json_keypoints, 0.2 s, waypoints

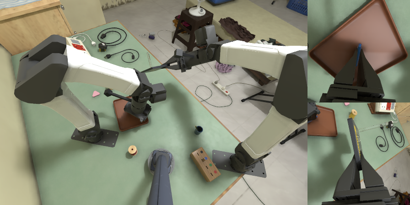R 355 54 171, 8 83 -56, 69 36 63, 7. L 198 186 17, 6 19 -98, 96 -28 0, 7. Camera -85 11 595, 51 10 -85, 19 -98 0
{"right": {"points": [345.7, -45.6, 238.0, 345.8, 48.9, 162.7, 364.7, 58.7, 180.1]}, "left": {"points": [190.7, 163.1, 134.7, 210.5, 182.0, 17.1, 184.7, 189.6, 17.1]}}

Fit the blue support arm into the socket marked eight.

{"right": {"points": [346.4, -46.5, 238.9, 349.2, 49.3, 165.9, 362.9, 56.4, 178.5]}, "left": {"points": [189.8, 165.9, 137.0, 204.3, 185.5, 19.1, 184.9, 190.5, 19.3]}}
